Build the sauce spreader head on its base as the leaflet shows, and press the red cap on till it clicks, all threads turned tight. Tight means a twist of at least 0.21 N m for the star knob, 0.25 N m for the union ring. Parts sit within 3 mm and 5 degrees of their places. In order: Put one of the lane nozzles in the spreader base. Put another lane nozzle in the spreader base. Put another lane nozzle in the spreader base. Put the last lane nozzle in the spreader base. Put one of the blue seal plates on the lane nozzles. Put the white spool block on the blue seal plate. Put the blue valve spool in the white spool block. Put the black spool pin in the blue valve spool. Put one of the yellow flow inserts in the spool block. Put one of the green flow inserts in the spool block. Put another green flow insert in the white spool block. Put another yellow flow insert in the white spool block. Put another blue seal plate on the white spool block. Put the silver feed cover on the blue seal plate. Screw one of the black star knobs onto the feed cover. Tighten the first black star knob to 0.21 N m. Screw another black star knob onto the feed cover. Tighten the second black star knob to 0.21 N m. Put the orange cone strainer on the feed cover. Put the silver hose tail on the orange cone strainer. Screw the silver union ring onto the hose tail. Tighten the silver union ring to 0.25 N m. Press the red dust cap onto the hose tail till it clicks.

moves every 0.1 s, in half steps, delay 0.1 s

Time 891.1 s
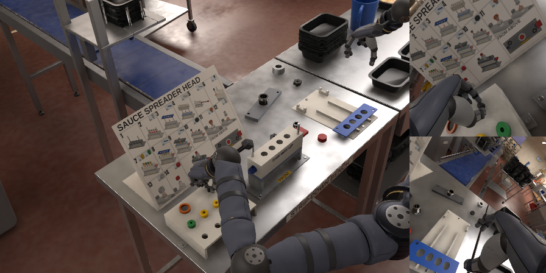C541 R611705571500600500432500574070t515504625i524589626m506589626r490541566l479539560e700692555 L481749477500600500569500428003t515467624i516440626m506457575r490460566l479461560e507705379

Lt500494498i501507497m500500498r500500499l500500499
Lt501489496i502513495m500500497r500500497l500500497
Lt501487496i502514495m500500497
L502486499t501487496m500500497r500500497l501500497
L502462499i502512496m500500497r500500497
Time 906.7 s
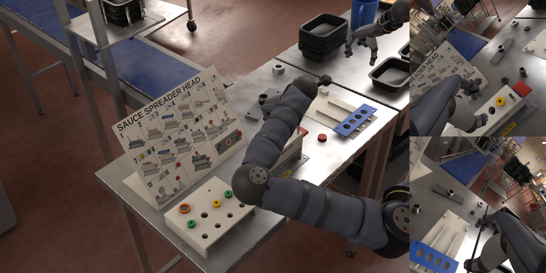C541 R611705571500600500432500574070t515504625i524589626m506589626r490541566l479539560e700692555 L535718506501600501555500417036t515478624i524427626m507428626r490460561l478460555e509684414

L418500428r500500502l501501504
L420508427r500500502
L420512427r500500502
L420514427r500500502
L420518427498500501500
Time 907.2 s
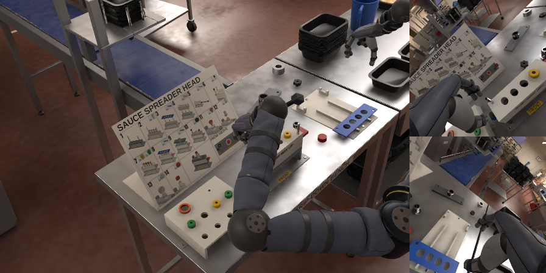C541 R611705571500600500432500574070t515504625i524589626m506589626r490541566l479539560e700692555 L513718486501600501555500417036t515478624i524427626m507428626r490460565l479461559e507691389

L421522429e515528424
L421524429e519524429
L421526429e521526430
L423532428
L423536430
